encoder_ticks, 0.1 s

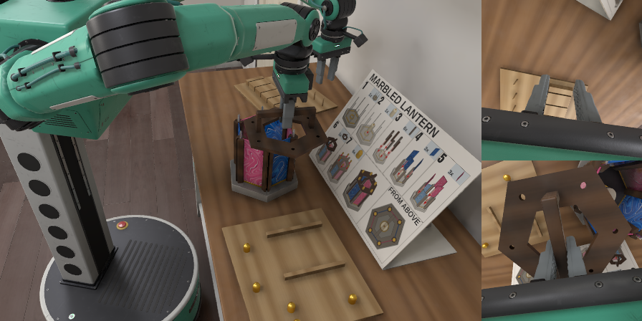R joints 120 25 -114 99 -64 78 -133, 565 -80 262, 0 -1 -100, -33 94 -1, 14. L joints 109 42 -113 88 -75 81 -7, 652 274 194, -1 0 -100, -75 -66 1, 33. Torso joints 607. Base. Camera 599 -825 740, -14 77 -63, 98 18 1
3419,2328,752,3177,1318,2930,530,14,3286,2527,766,3051,1190,2975,1970,33,607,0,0,2048

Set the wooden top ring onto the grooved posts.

3435,2271,772,3184,1349,2919,611,0,3285,2527,766,3051,1190,2974,1970,33,608,0,0,2048
